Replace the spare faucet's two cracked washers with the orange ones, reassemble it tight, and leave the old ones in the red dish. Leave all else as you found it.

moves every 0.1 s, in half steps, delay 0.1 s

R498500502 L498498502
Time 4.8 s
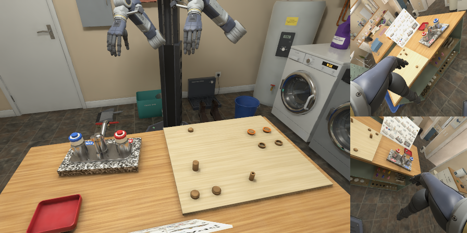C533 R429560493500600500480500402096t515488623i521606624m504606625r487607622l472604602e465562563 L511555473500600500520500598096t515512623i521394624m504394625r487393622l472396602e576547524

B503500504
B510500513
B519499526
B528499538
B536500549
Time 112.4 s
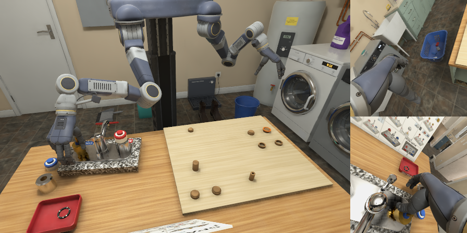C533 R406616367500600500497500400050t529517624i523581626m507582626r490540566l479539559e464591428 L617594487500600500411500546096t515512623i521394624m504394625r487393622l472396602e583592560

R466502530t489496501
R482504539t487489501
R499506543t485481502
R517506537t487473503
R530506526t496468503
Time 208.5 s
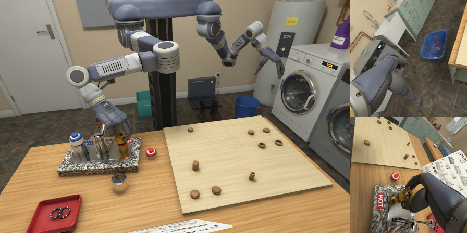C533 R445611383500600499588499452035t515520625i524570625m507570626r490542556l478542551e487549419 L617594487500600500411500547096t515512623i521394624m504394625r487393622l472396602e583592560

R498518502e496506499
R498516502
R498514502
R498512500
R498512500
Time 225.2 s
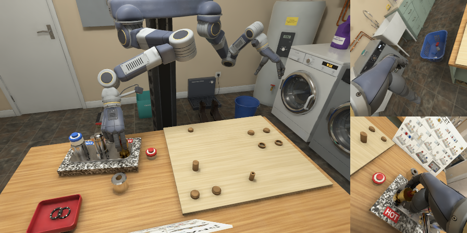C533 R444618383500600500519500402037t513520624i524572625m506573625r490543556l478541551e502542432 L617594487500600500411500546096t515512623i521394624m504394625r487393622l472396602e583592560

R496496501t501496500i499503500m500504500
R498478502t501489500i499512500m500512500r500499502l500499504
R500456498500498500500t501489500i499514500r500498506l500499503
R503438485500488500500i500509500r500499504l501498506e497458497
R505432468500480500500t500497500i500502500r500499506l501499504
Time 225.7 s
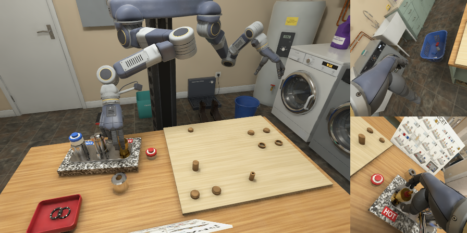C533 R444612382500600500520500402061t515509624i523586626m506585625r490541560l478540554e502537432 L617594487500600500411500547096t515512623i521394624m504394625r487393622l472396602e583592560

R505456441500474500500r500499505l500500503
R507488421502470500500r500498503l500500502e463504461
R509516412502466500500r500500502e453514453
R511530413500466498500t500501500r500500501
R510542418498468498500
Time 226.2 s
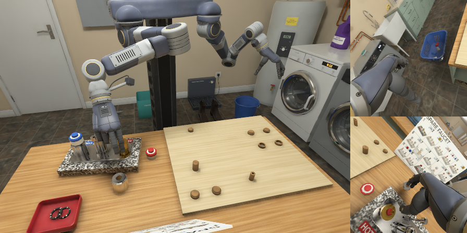C533 R447606363499600501546501411064t515507624i523586626m506586625r490540565l478539559e492538422 L617594487500600500412500547096t515512623i521394624m504394625r487393622l472396602e584592560

R510548426498472498500
R507544447498480498500e459532474
R503534469498490500500e474522485
R501520487498496500500e486510491
hold
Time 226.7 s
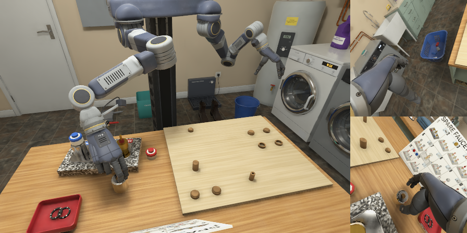C533 R449617348499600501562501422063t515508624i523586626m506586625r490540566l478539559e483545416 L617594487500600500411500546096t515512623i521394624m504394625r487393622l472396602e583592560

hold
hold
R498520500t500505500i500497500m500496500
R496540501i500496500m500495500
R496544501t500505500m500495500
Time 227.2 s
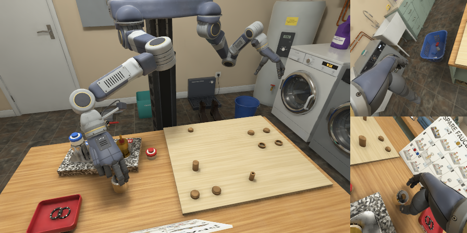C533 R449620348500600501562501422059t515510624i523584626m506584625r490540566l478539559e482547416 L617594487500600500411500547096t515512623i521394624m504394625r487393622l472396602e583592560

R497534503t500504500i500496500m500495500
R498518502498500498500t500504500i500496500m500495500
Rt500504500i500495500m500495500
Rt500504500i500495500m500495500
Rt500504500i500494500m500498500
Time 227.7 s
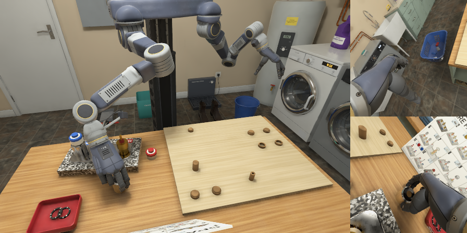C533 R449627348500600500562500422046t515516624i523578626m506576625r490540566l478539559e481550416 L617594487500600500411500546096t515512623i521394624m504394625r487393622l472396602e583592560

Rt500499500i500494500m501500500
R498494500500498500500t500502499i500498499m500498499
R498476502t501510499i500496499m500495499r500500499l501500499
R499454506t501518497i499494499m500492498r500500497l501500497e509470502
R497432523t501519497i499492499m500492498e515456505
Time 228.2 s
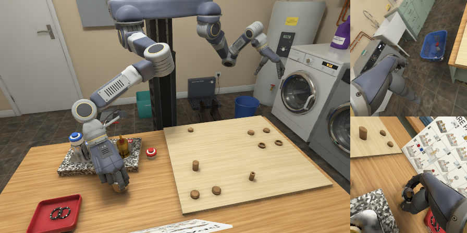C533 R449623348500600500563500422043t515517624i524575625m506575625r490540565l479539559e482547416 L617594487500600500411500546096t515512623i521394624m504394625r487393622l472396602e583592560

R495418540t501518497i499491499m500490498r500500497l501500497e525454513
R493418559i499490498r500500497e531454520
R489426572l500500498e531458522
R488438583i499491498m500491497r500500497l500500498e530460524
R488444585e526464523
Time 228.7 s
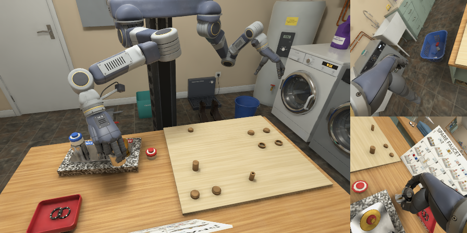C533 R447603363500600499563499422042t515517624i524574625m506574626r490540561l479539554e490535421 L617594488500600500411500546096t515512623i521394624m504394625r487393622l472396602e582592560

R489456589502500500500r500501497l500501498e521472522
R488468583e516480517
R491494559
R493514534502500500500r500501499l500501499
R495518515
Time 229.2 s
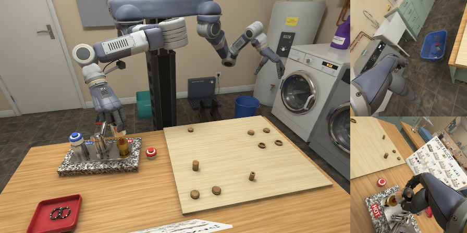C533 R445595382500600499562499422042t515517624i524574625m506574625r490541557l479540552e494531425 L617594488500600500411500546096t515512623i521394624m504394625r487393622l472396602e583592560

R497506505502500500500
Rr499501499l500501499
hold
hold
hold
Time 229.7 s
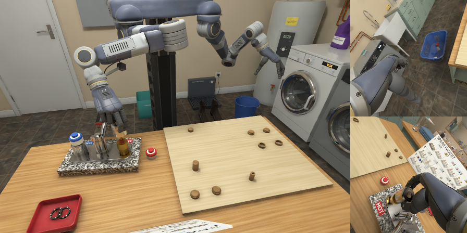C533 R445597383500600500562500422042t515517624i524574625m506574625r490542556l478542551e494532425 L617594487500600500411500546096t515512623i521394624m504394625r487393622l472396602e583592560

R498512500498500502500
R498524498495500505500
R498534498
R498536500e497516497
R497530503e495508495
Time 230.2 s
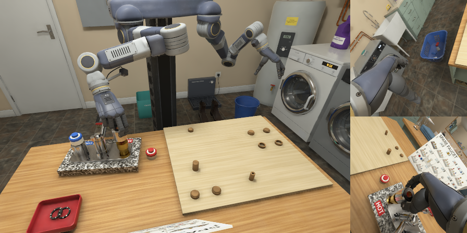C533 R444604383498600498562500422042t515517624i524574625m506574625r490542556l478542551e495536425 L617594487500600500411500546096t515512623i521394624m504394625r487393622l472396602e583592560

R497522503e497508497
R498518500e502512500
R498516500e498514498
R498524502e500514498
R498532502e497516497
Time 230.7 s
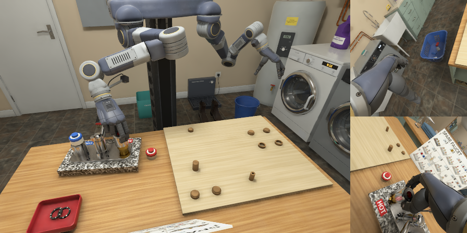C533 R444610383498600498562500422042t515517624i524574625m506574625r490542556l478542551e494539424 L617594487500600500411500547096t515512623i521394624m504394625r487393622l472396602e583592560

R498530500
R498526500
R498518500
R498514502
R498508502
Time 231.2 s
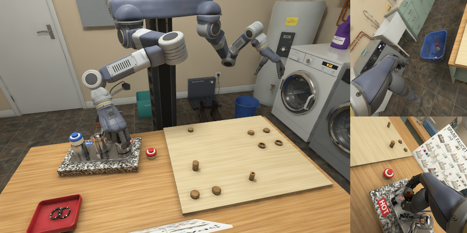C533 R444617383498600498562500422042t515517624i524574625m506574625r490542556l478542551e494543423 L617594487500600500411500546096t515512623i521394624m504394625r487393622l472396602e583592560

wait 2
R498502500t501509499i499496499m500496499
Rt500499500i500499500m500499500
Rt500499500i500501500m500501500
Rt500498500i500503500m500503500
Rt500497500i500504500m500504500
R498496502t500494500i500508500m500508500r500499502l500499501
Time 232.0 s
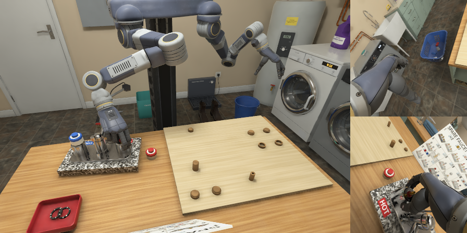C533 R444617383498600498562500422048t515514624i524577625m506577625r490542556l478542551e494543423 L617594487500600500411500546096t515512623i521394624m504394625r487393622l472396602e583592560

R498478502t500496500r501497503l501497503
R502462502i500504500r500499506l500499504
R523462501r500500504l500499503e516472517
R548474502r500499503l501499505e532474534
R572492502502500498500r500500502e548484551
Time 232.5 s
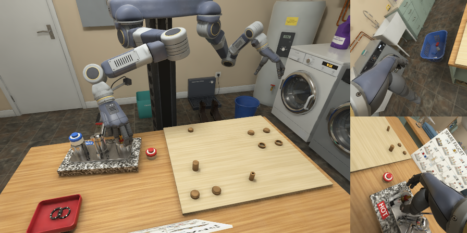C533 R450610383498600498562500422058t515510624i524583625m506583625r490540562l478539556e498538428 L617594487500600500411500546096t515512623i521394624m504394625r487393622l472396602e583592560

R587512505r500500502l501500504e552490560
R587534505502500498500r500500502l500500502e546500557
R573548504502500498500r500500502
R546548502
R518538500r500501501
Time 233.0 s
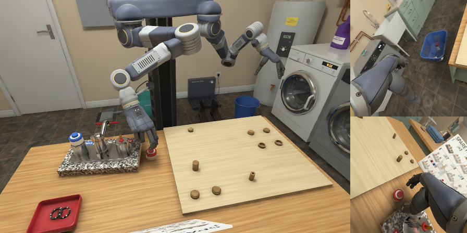C533 R470619383500600500562500422058t515510624i524583625m506583625r490540565l479539560e509540441 L617594488500600500411500546096t515512623i521394624m504394625r487393622l472396602e583592560

R504522501
R498508502
hold
hold
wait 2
R496520499502500500500t500505500i500495500m500495500
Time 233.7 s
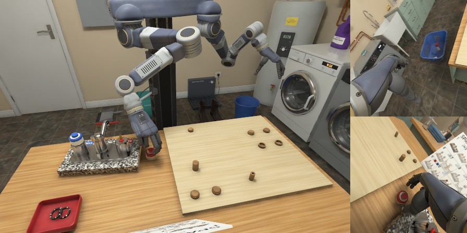C533 R471622384500600499562500422058t515510624i524583625m506583625r490540566l479539560e509542441 L617594487500600500411500546096t515512623i521394624m504394625r487393622l472396602e583592560

R496542499e491522488
R496546499t500505500i500495500m500495500e494524491
R498534498t500504500i500495500m500495500e494518493
R498518500t500504500i500495500m500495500e495512495
Rt500504500i500495500m500495500
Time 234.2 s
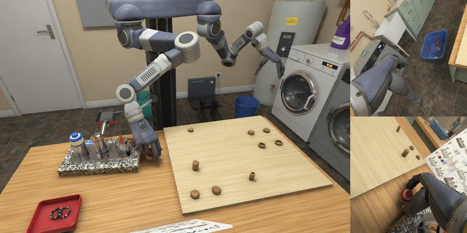C533 R471631383500600500562500422045t515516624i524576625m506576625r490540566l479539560e507547439 L617594487500600500411500547096t515512623i521394624m504394625r487393622l472396602e583592560

R498500502t500504500i500495500m500495500
Rt500504500i500495500m500495500
Rt500501500i500499500m500499500
Rt501515497i499494498m500495498r500500499l500500499
Rt502529492i498487496m500488495r500500497l501500497
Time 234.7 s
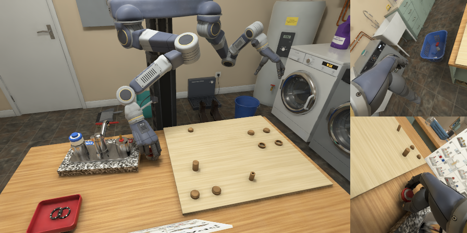C533 R471631383500600500562500422038t515519625i524571625m506572625r490540565l479539559e507547439 L617594487500600500411500546096t515512623i521394624m504394625r487393622l472396602e583592560

Rt503537487i498482495m499483493
Rr500500497l501501497
R496496501t504536488i498481495m499482494r500500497l501500497
R496478501i497480495l500500498
R494456501r500500497l500500498
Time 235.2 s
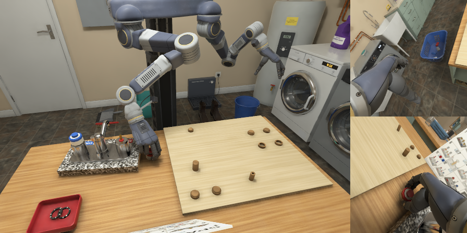C533 R470629383500600500562500422035t515521624i524571625m505570625r490540561l479539555e507546439 L617594487500600500411500546096t515512623i521394624m504394625r487393622l472396602e583592560

R482434500e499462494
R467420501t504536487r500501497l500501498e491458488
R451416501e483460477
R440420499e474460467
R432426499m501483493r499501499l500501499
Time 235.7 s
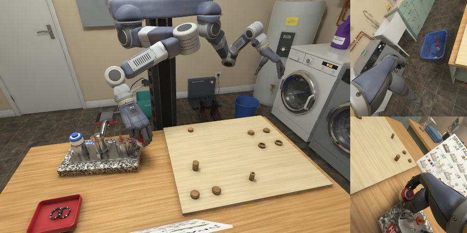C533 R461609383500600500562500422035t515521624i524571626m505570625r490541557l479540552e504535435 L617594487500600500411500547096t515512623i521394624m504394625r487393622l472396602e583592560

R430434499
R433454501
R441474501r500501499l500501499e456488461
R459502501t504533489i498482494m500485494e467500471
R480522500t503525493i498485496m500489496r500501499
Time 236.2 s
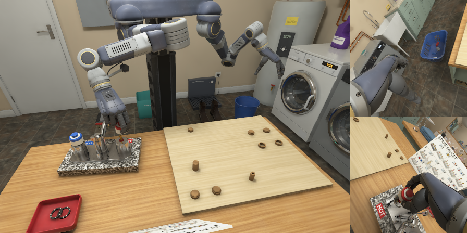C533 R445599383500600500562500422034t515521624i524571626m506570625r490542556l478542551e494532425 L617594487500600500411500547096t515512623i521394624m504394625r487393622l472396602e583592560

R492518500
hold
R498500502t503526493
hold
hold
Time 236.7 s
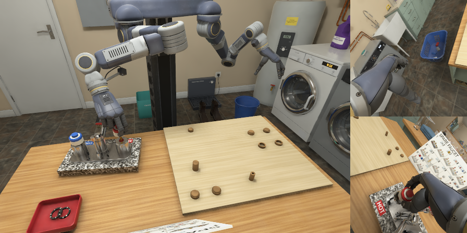C533 R444602383500600500562500422035t515521624i524571625m506570625r490543556l478542551e494533424 L617594487500600500411500546096t515512623i521394624m504394625r487393622l472396602e583592560

hold
R498506498
R497512497500500498500
R497514497
R498516500
R498520502
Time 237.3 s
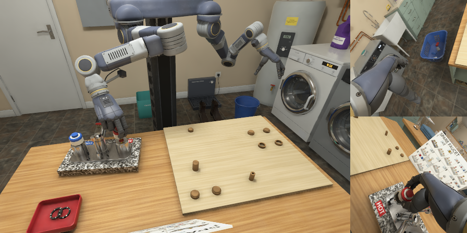C533 R444604382501600500562500422035t515520624i524571625m506570625r490543556l478542551e493535423 L617594487500600500411500546096t515512623i521394624m504394625r487393622l472396602e583592560

R498522500
R498522500
R498522502
R498520502e495506497
R498526502t503530491i497484496m500488496
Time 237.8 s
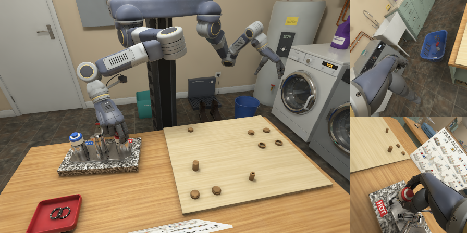C533 R444609382501600499562499422035t515521624i524571625m506570624r490543556l478542551e492538422 L617594488500600500411500546096t515512623i521394624m504394625r487393622l472396602e583592560

R498526500t503533489i498483495m500486495
Rt504537488i498482495m499484495
R498512500t504537487
R497502503
R496496501
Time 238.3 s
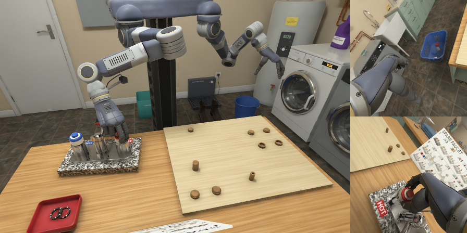C533 R444609382500600500562500422034t515520624i524570625m505569624r490543556l478542551e492538423 L617594488500600500411500546096t515512623i521394624m504394625r487393622l472396602e583592559

R498494500
R498494502
hold
R498494500
hold
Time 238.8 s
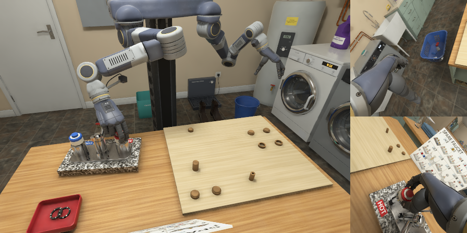C533 R444609382501600500562500422034t515521624i525571625m505569625r490543556l478542551e493538423 L617594487500600500411500546096t515512623i521394624m504394625r487393622l472396602e583592560

R498498502
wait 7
Rt503534489m500484494
Rt501517496i499491498m500492497
R498494500t500499500i500501500m500500501
Rt500499500i500502500m500502500
Rt500498500i500503500m500503500
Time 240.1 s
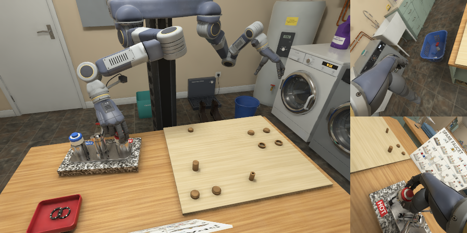C533 R444608382501600500562500422038t515518624i525572625m505570626r490543556l478542551e493538423 L617594487500600500411500546096t515512623i521394624m504394625r487393622l472396602e583592560

Rt500497500i500503500m500504500
R498496502t500493500i500508500m500508500r500499502l500499502
R498480502t500486500i499515500m501515500r500499504l500499503
R499460504t500481500i499521500m501521500r500497505l501498506
R496440519t500483500i499517500m501519500r500499506l501499503e508466510
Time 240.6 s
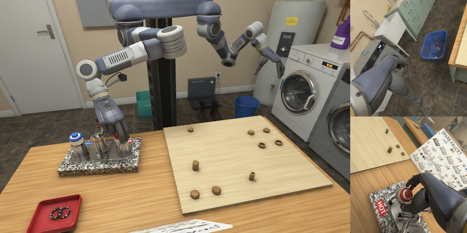C533 R444605382500600500563500422062t515507625i524586626m506584626r490541559l478541553e493535423 L617594487500600500411500546096t515512623i521394624m504394625r487393622l472396602e583592560

R496428536t500490500l501498503e509458514
R494428557t500497500r500501503l501499503e512458518
R493432571r500500502
R494434575500500500500r500500502l500500502e509450523
R495436577e502434526
